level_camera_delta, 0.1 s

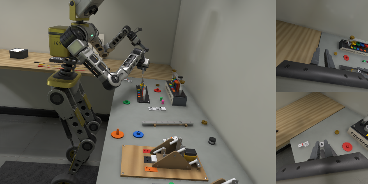R 81 386 1425, 27 65 72, 94 0 -35, 15. L 87 282 1648, 78 62 5, 6 0 -100, 17. Base. Camera 535, 4 37 93, 99 -10 0

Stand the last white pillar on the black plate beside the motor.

R501500503500500500485 L500500500 B500500500
